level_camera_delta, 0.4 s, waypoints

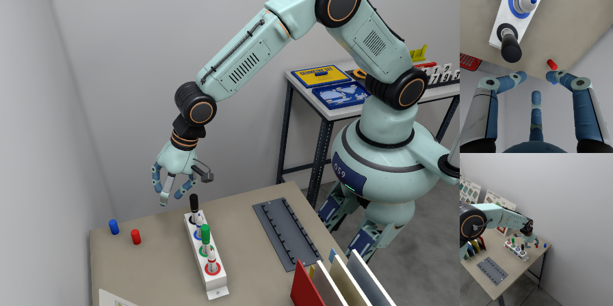R -152 632 615, -32 94 -13, -87 -35 -35, 38, tips 0 -27 146, 23 14 146, -23 13 147. Base. Camera 759, 0 63 77, 100 0 0

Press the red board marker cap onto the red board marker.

R427538459496496511500t500500500i500500500m500500500
